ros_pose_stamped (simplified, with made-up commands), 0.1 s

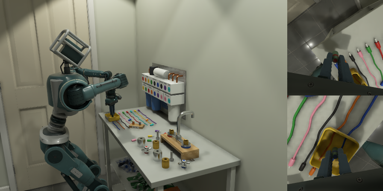R 342 166 855, 1 -1 -100, -70 -71 0, 14. L 365 359 912, 0 0 -100, 71 -71 0, 14. Base. Camera -94 -1651 1444, 35 91 -24, 93 -36 -3
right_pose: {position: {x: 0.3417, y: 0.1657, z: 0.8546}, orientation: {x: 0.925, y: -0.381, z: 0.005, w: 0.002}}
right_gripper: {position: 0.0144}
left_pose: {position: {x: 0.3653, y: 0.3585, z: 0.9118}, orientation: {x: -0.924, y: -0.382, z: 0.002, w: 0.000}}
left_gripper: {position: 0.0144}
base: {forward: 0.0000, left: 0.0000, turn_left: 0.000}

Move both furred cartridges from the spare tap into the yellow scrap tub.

right_pose: {position: {x: 0.3417, y: 0.1656, z: 0.8379}, orientation: {x: 0.924, y: -0.381, z: 0.004, w: 0.001}}
right_gripper: {position: 0.0000}
left_pose: {position: {x: 0.3654, y: 0.3583, z: 0.9120}, orientation: {x: -0.924, y: -0.382, z: 0.002, w: 0.000}}
left_gripper: {position: 0.0000}
base: {forward: 0.0000, left: 0.0001, turn_left: 0.000}
